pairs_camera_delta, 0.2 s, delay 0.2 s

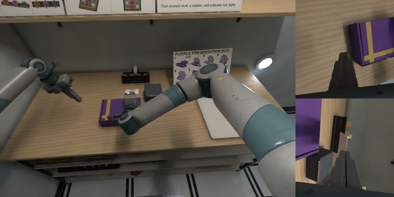R -86 -24 769, -6 -46 89, -2 -89 -46, 0. L -382 5 783, 34 53 78, 94 -26 -23, 0. Base. Camera 1576, 0 -65 -76

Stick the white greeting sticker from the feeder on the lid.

R: position x=-53 y=+52 z=+9 rotation rx=+0.4 ry=-0.3 rz=-0.4 grip=-1 | L: position x=+60 y=-32 z=+36 rotation rx=+0.4 ry=+4.0 rz=-2.6 | base forward=+0 left=+0 turn_left=+0.0
